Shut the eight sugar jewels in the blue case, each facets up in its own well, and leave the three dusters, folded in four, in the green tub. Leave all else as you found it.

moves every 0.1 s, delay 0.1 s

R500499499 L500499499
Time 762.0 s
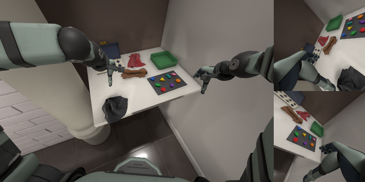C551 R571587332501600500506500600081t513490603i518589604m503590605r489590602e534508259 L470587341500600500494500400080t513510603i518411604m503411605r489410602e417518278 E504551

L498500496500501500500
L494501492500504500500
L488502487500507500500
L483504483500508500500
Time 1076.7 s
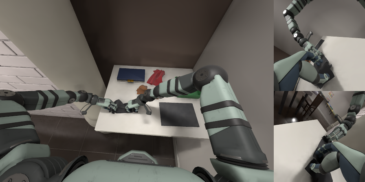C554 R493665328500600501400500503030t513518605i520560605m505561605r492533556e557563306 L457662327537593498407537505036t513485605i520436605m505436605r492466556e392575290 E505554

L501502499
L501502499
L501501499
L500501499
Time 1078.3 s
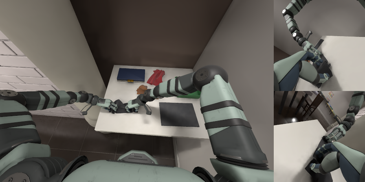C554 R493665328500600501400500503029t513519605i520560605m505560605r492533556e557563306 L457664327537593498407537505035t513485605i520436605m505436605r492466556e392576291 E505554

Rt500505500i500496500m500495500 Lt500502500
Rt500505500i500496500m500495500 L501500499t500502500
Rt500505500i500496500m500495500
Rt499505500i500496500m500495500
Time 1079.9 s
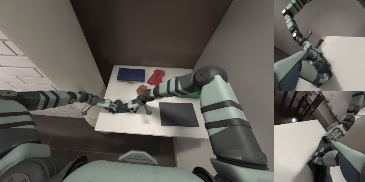C554 R493665328500600501400500503000t513534606i521543606m506544607r492534555e557563306 L457664327537593498407537506036t513485605i520436605m505436605r492466556e392576291 E505554

Rr500500498
Rr500500498
Ri494481491r500500498
Rr500500498
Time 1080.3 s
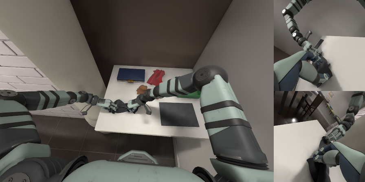C554 R493665328500600501400500503000t515538605i520546607m505542606r492534552e557563306 L457664327537593498407537506036t512485605i520436605m505436605r492466556e392576291 E505554

Rr500500498
Rr500501498
Rr500501498
Lt500504500
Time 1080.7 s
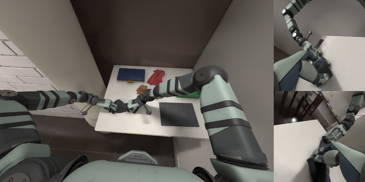C554 R493665328500600501400500503000t516539605i522546607m505539605r492534549e557563306 L457664327537593498407537506036t513485605i520436605m505436605r492466556e392576291 E505554

Rr500501499
Rr500501499
Rr500501499
Rr500501499
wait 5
R501499499
R502498499
R503496499
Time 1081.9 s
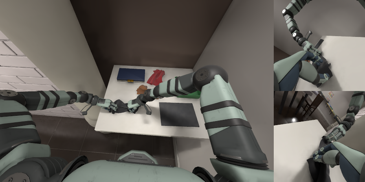C554 R493665328500600501400500503000t516539605i522546607m505539605r491536547e557563306 L457664327537593498407537506036t513485605i520436605m505436605r492466556e392576291 E505554

R504496499
R504496498
R505497498
R506498499
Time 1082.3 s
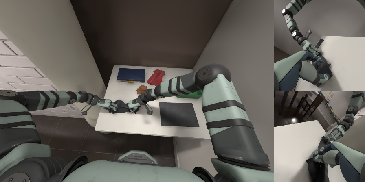C554 R494663328500600501400499503000t516539605i522546607m505539605r491536547e558562305 L457664327537593498407537506036t513485604i520436605m505436605r492466556e392576291 E505554

R506499498
R505499498
R505499498
R506499498
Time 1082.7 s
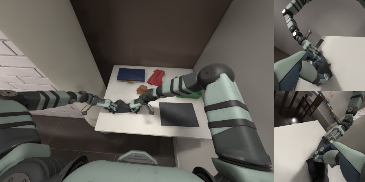C554 R496663327499600501400499503000t516539605i522546607m505539605r491536547e559561305 L457664327537593498407537506036t513485604i520436605m505436605r492466556e392576291 E505554

R506499498
R506499498
R506499498 Lt499504500
R506498498
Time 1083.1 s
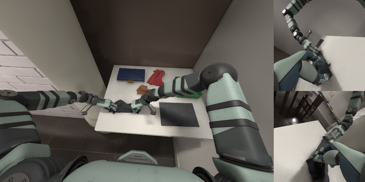C554 R499663327500600501400500503000t516539605i522546607m505539605r491536547e561560305 L457664327537593498407537506036t513485604i520436605m505436605r492466556e392576291 E505554

R506498498
R506499498
R506499498
R506499498 Lt500503500
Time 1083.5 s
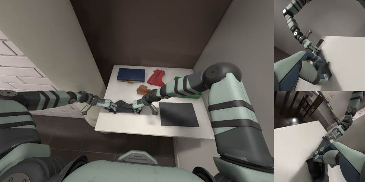C554 R501662326499600501400499503000t516539605i522546607m505539605r491536547e563559305 L457664327537593498407537506036t512485604i520436605m505436605r492466556e392576291 E505554

R506499498
R506499498
R506499498
R500500499 L501499499
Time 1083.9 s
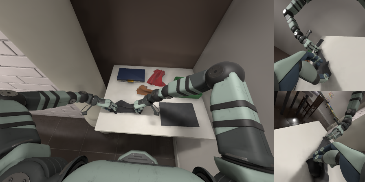C554 R503662326499600501400499503000t516539605i522546607m505539605r491536547e564559304 L457664327537593498407537505036t512485604i520436605m505436605r492466556e392576291 E505554

hold
hold
Lt500502501
R501499499
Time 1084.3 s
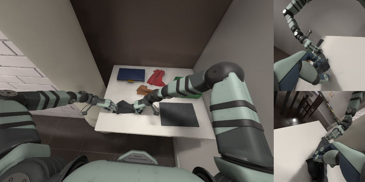C554 R502662326500600501400500503000t516539605i522546607m505539605r491536547e564559304 L457664327537593498407537505037t512486605i520436605m505436605r492466556e392576291 E505554

hold
hold
Lt500501500
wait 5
Lt501501500
Lt500498500i500503500m500502500
L501498499t500495500i500505500m500505500
L501496499t500495500i500505500
R501500499 L501494499t500495499m500502499
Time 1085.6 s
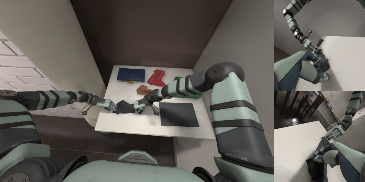C554 R503662326500600501400500503000t516539605i522546607m505539605r491536547e564559304 L457664327537593498407537505030t513483605i520440605m505440605r492466556e392576290 E505554

L501493498500499500500t500499500i500501500m501500500
L501493499500496501500t500498500i500502500m500501500
L502494499499492503500t501492498i499505499m500504499r500500498
L502495499499488504500t500499500i500500499m500501500r500500499
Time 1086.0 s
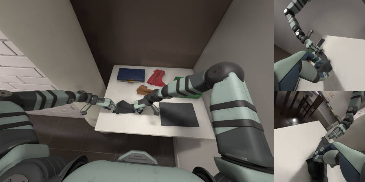C554 R503662326500600501400500503000t516539605i522546607m505539605r491536547e564559304 L457661327536593499407536501025t513480604i520443605m505441605r492466556e391575289 E505554

L503496500499485504500i500498500r500500501
L503497500498484505500r500500501
L503497500498484505500
L503497500499483505500
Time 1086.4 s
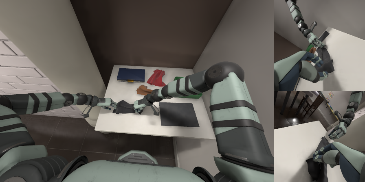C554 R503662326500600501400500503000t516539605i522546607m505539605r491536547e564559304 L458660328529596504407529479024t513479604i520442605m505442605r492466556e387573285 E505554

L503497499499483505500
L503497499498484505500
L502497500498484505500
L503497500499484505500
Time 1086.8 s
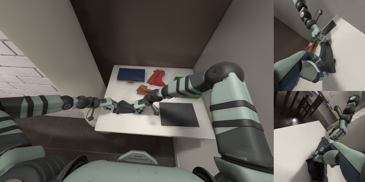C554 R503662326500600501400500503000t516539605i522546607m505539605r491536547e564559304 L459659328520598508413521456024t513479604i520442605m505442605r492466556e385572281 E505554

L503498500499484505500
L503498500498485504500
L503499500498485503500e503500505
L503500500498486503500
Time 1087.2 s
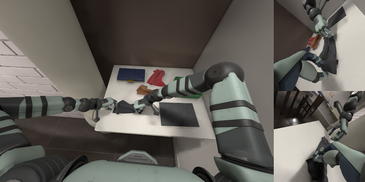C554 R503662326500600501400500503000t516539605i522546607m505539605r491536547e564559304 L459659329511599509425514436024t513479604i520442605m505442605r492466556e385571282 E505554

L503502500497486502500
L503502500497486502500
L502501500498486502500
L502501499498486502500
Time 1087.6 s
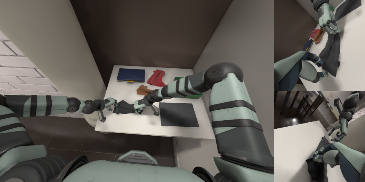C554 R503663326500600501400500503000t516539605i522546607m505539605r491536547e564559304 L460660329506600507440509420024t513479604i520442605m505442605r492466556e387571285 E505554

L502502499497486501500
L502502500497486502500
L503502500497486502500
L503502500497486502500
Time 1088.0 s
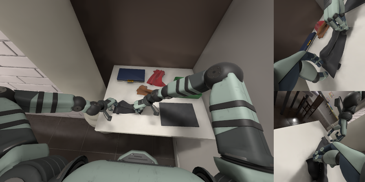C554 R503663326500600501400500503000t516539605i522546607m505539605r491536547e564559304 L460661330503600504459504409024t513479604i520442605m505442605r492466556e392570290 E505554

L502502499497487502500
L502500500498490501500e513500512
L501500500499493501500
hold
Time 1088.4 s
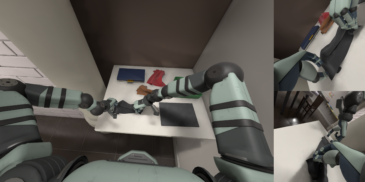C554 R502662326500600501400500503000t516539605i522546607m505539605r491536547e564559304 L461661330501600500475500403024t513479604i520442605m505442605r492466556e398568296 E505554

hold
hold
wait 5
L501500498500499500500
L500502496500497500500
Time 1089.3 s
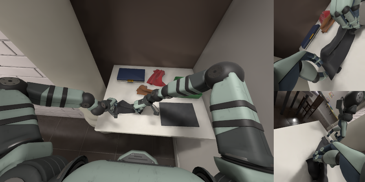C554 R502662326500600501400500503000t516539605i522546607m505539605r491536547e564559304 L461661330500600500476500403024t513479604i520442605m505442605r492466556e399568297 E505554

L499504495500495500500
L499506497500496500500
L500507498
hold
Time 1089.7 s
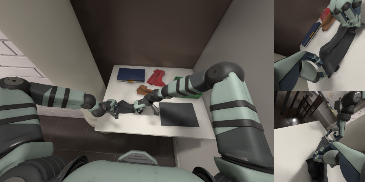C554 R502662326500600501400500503000t516539605i522546607m505539605r491536547e564559304 L460663329500600500482500402024t513479604i520442605m505442605r492466556e400570299 E505554

L501501499
hold
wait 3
L500500499
L500501499
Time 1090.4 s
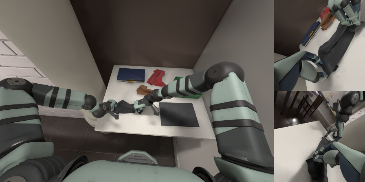C554 R502662326500600501400500503000t516539605i522546607m505539605r491536547e564559304 L460665329500600500482500402024t513479604i520442605m505442605r492466556e401571299 E505554

hold
L501501499
L501501499
L501501499
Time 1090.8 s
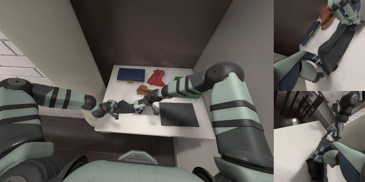C554 R502662326500600501400500503000t516539605i522546607m505539605r491536547e564559304 L460665329500600500482500402024t513479604i520442605m505442605r492466556e401571299 E505554

L501501499
L501501499
L500501499
hold
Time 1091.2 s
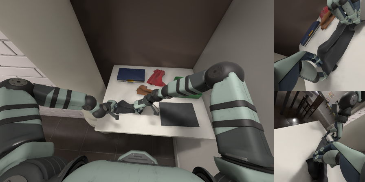C554 R502662326500600501400500503000t516539605i522546607m505539605r491536547e564559304 L460666329500600500482500402024t513479604i520442605m505442605r492466556e401571299 E505554

hold
Lt500501500
hold
Lt500499500
Lt500495500i500503500m500504500
Li500504500
Lt500495500i500504500m500505500
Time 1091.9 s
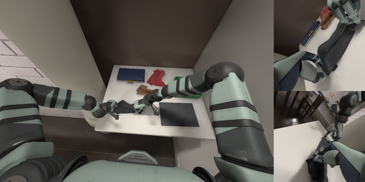C554 R502662326500600501400499503000t516539605i522546607m505539605r491536547e564559304 L460666329500600500482500402023t513478604i520443605m505443605r492466556e401571299 E505554

Lt500496500i500504500m500505500
Lt500496500i500504500m500505500
Lt500496500i500505500m500505500
Lt500496500i500505500m500505500
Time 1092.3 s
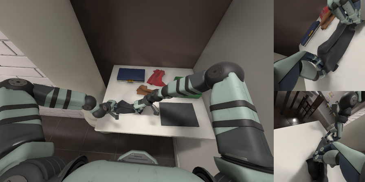C554 R502662326500600501400499503000t516539605i522546607m505539605r491536547e564559304 L460666329500600500482500402012t513473604i520448605m505449605r492466556e401571299 E505554

Lt500496500i500505500m500505500
Lt500496500i500505500m500505500
L501502498t500496500i500505500m500505500
Lt500495500i500505500m500505500
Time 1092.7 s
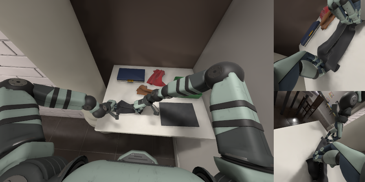C554 R502662326500600501400499503000t516539605i522546607m505539605r491536547e564559304 L460666329500600500482500402001t513468605i520454605m505455605r492466556e401571299 E505554

Rt502534481 L500502498t500494500i500505499m500506500
L500502498i500506498m500504499
L500502498t502482493i497509496m499509495r500500499
L500501498t504470486i495513494m498514491r500500497
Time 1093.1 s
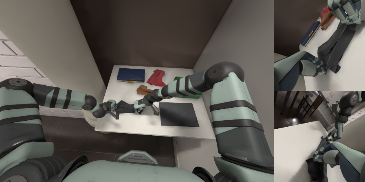C554 R502662326500600501400499503000t516539605i522546607m505538604r491536547e564559304 L460666329500600500482500402000t512468606i521458605m506458607r492466556e401571299 E505554

Lt505464480i494516492m496517489
L500501499r500500498
Lr500500498
Lr500500498
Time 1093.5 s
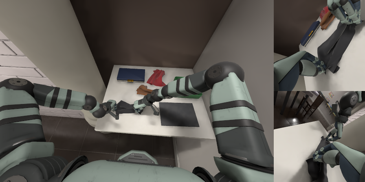C554 R502662326500600501400499503000t516539605i522546607m505538604r491536547e564559304 L460666329500600500482500402000t512466605i521460605m505460605r492466553e401571299 E505554

Lt505467481r500500498
Lr500500498
Lr500500498
Lr500500498
Lr500499498
R500497499 L500499498
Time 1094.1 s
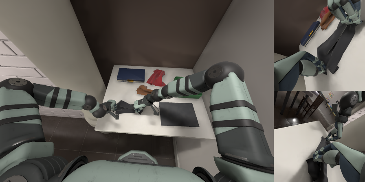C554 R502662326500600501400499503000t516539605i522546607m505538604r491536547e564559304 L460666329500600500482500402000t512465605i520459605m505461605r492466549e401571299 E505554

R500494499 L500494498
R499492500 L500491499r500499499
R499492499 L501489499
R500493498 L501489499
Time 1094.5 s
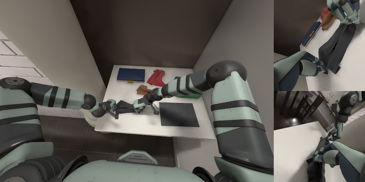C554 R502660326500600501400500503000t516539605i522546607m505538604r491536547e564557304 L460663328500600500482500402000t512465605i520459605m505461605r492465547e401570298 E505554

R500492499 L501489499
R500492499 L501490499
R499493499 L501489499
R499495499 L501492499
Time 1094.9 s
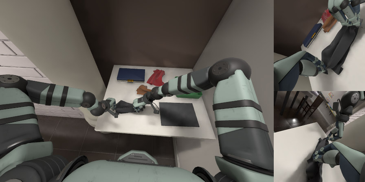C554 R502657326500600501400500503000t516539605i522546607m505538604r491536547e564555303 L460659329500600500482500402000t512465605i520459605m505461605r492464547e400567298 E505554

R500497499
hold
hold
hold
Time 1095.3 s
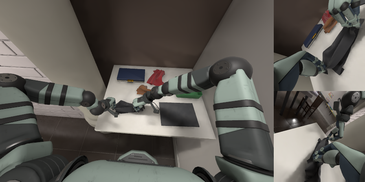C554 R501656326500600501400500503000t516539605i522546607m505538604r491536547e564554303 L460658329500600500482500402000t512465605i520459605m505461605r492464547e401565298 E505554

R501496499 L501496498500501501500
R501493499499500500500 L501493498500503501500
R502490499499501500500 L502489498500504500500
R502487499 L501486499500505500500
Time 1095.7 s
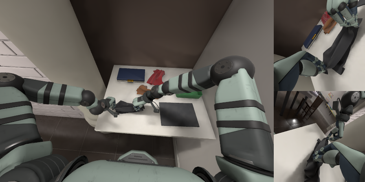C554 R501654326500600500400500503000t516539605i522546607m505538604r491536547e564553302 L460656328499600500479499402000t512465605i520459605m505461605r492464547e400564298 E505554

R502483499500501500500 L501482499500508500500
R502480500500502500500 L502479498500509500500
R502479500500502500500 L502478498500509500500
R502479499500502500500 L502478499500509500500
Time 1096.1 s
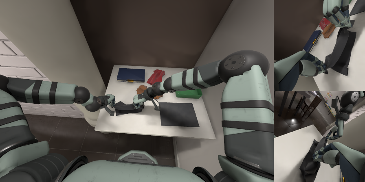C554 R502646326500600500400500505000t516539605i522546607m505538604r491536547e566547300 L461648328500600500468499405000t512465605i521459605m505461605r492464547e397560293 E505554

R502479500 L502478499500509500500e490495488
R502479500500502500500 L502478498500509500500
R502479499 L502478498500509500500
R502479498500501500500 L502479498500509500500
